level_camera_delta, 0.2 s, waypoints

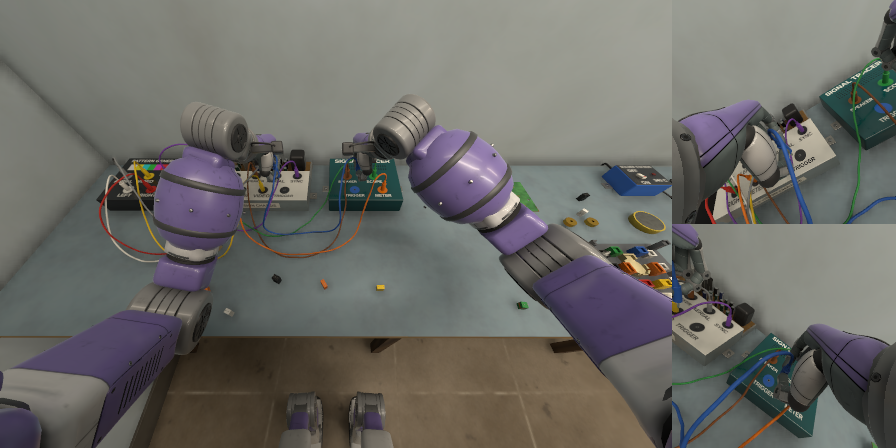R 56 381 420, -8 100 4, -15 -5 99, 2, tips 19 35 107, 19 57 108, 7 46 63, -10 43 55. L -148 381 416, 7 100 5, 0 5 -100, 1, tips 18 -36 106, 19 -58 108, 6 -46 62, -10 -43 55. Base. Head 0 55. Camera 1323, 0 82 57, 100 0 0

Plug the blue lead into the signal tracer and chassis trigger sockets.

R501540529501500500499t501515492i502487492m500500500r500500500 L504540529500500500499t502485491i502515491m500500500r500500500 B500500500
